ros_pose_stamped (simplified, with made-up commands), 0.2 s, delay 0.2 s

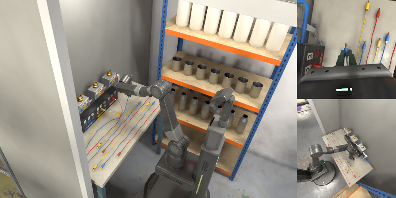R 595 -220 894, 10 -36 -93, -96 -27 0, 12. Base. Camera -249 1150 2256, 33 -68 -66, -88 -47 4
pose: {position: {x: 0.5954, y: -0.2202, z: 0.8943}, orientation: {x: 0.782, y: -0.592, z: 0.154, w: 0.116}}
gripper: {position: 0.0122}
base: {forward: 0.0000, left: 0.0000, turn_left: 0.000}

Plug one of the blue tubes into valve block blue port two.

pose: {position: {x: 0.5967, y: -0.1351, z: 0.9021}, orientation: {x: 0.863, y: -0.467, z: 0.168, w: 0.091}}
gripper: {position: 0.0004}
